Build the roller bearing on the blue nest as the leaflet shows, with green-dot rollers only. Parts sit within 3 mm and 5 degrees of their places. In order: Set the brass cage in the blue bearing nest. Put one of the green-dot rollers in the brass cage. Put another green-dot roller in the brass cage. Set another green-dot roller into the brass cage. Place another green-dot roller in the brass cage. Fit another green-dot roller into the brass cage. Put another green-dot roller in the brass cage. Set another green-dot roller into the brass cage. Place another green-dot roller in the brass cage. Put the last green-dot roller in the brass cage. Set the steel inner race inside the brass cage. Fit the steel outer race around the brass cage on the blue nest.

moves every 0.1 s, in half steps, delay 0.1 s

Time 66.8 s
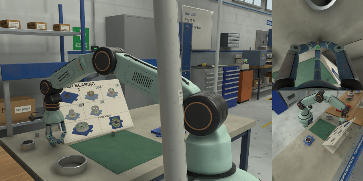C509 R405604519500600500525500597017t500485647i514508647m485508646e475511478

Rt500499500m504498500
R500498500t500504498i495497497m503498498
R500484500t500509496i489494494m508495495
R502466502t500510496i488494494m509495494
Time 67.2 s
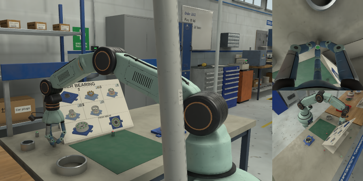C509 R405604519500600500525500597015t500485647i514508647m487507647e475511478

R517446506500496500500
R535436510500492500500
R563444519500490500500i489493495m510495495
R585468524500490498500
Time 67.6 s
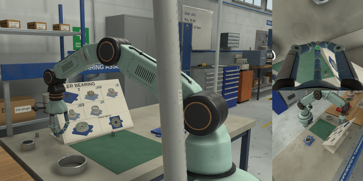C509 R411592521499600501521500598013t500486646i513508646m488507646e480503477

R598484529500488498500
R600494528500486500500t500509496i488493493
R600498528500484500500t500510496i487492493m512494494
R600498530500484498500t500511495i485491492m513493493
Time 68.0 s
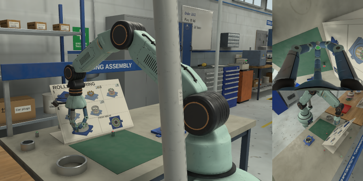C509 R432589528499600501511499599013t500486646i513508647m488507646e492489478

R598498531500484498500
R600500528500482498500
R600500528500482498500
R600498528500482498500t500509495i487492492m512494493
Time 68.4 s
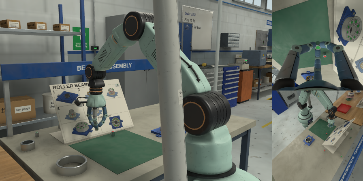C509 R457589535500600500496500600012t500487647i513508647m488507646e506479480

R598498529500480498500t500511495i485492492m513493493
R598500529500480498500
R600500528500480500500
R600498528500480500500
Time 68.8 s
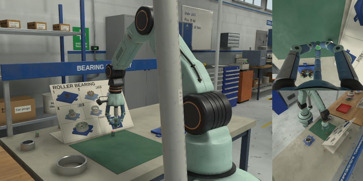C509 R476589541500600500482500598012t500487647i513508647m488507646e513476481

R598498529500482498500t500509496i487492493m511494494
R598500529500482498500t500510495i486491492m513494493
R598500529500482498500i485491491
R598500529500482498500
